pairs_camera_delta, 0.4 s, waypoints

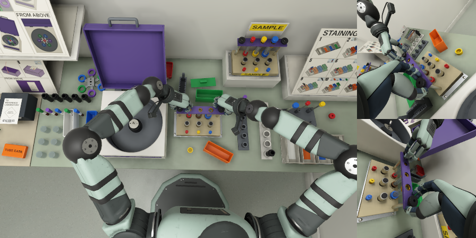R 174 -39 931, -1 26 97, -71 -68 18, 31, tips 13 18 104, 20 61 105, 5 61 105, -9 34 54. L 7 -42 931, -1 25 97, -100 -7 1, 31, tips 13 -17 105, 20 -61 105, 5 -62 105, -8 -34 53. Base. Camera 1036, 0 -25 -97

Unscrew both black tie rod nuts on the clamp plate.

R: position x=+0 y=+0 z=+1 rotation rx=-0.4 ry=+13.2 rz=+49.8 thumb thumb_x=+0 thumb_y=+0 thumb_z=+0 index index_x=+0 index_y=+0 index_z=+0 middle middle_x=+0 middle_y=+0 middle_z=+0 ring ring_x=+0 ring_y=+0 ring_z=+1 | L: position x=+0 y=+0 z=+0 rotation rx=-0.8 ry=+12.8 rz=+50.0 grip=-1 thumb thumb_x=+0 thumb_y=+0 thumb_z=+0 index index_x=+0 index_y=-1 index_z=+0 middle middle_x=+0 middle_y=+0 middle_z=+0 ring ring_x=+0 ring_y=+1 ring_z=+2
